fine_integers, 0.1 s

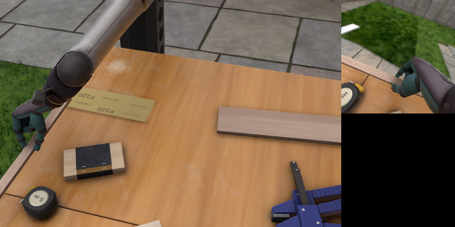R 751 -4 814, 36 -1 -93, -3 -100 0, 10, tips 15 28 125, 15 62 126, 6 44 65, -10 41 58, -22 41 53. Camera 1307 508 1553, -70 -19 -69, -26 97 -1
75071,-388,81402,30858,-512,5716,1017,1525,2800,12473,1536,6205,12632,641,4428,6452,-955,4079,5814,-2155,4080,5263

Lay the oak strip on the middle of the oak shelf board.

75017,-311,81893,30856,-516,5709,0,1617,4243,12076,1731,4753,12127,639,4528,6296,-1006,4124,5723,-2141,4139,5100
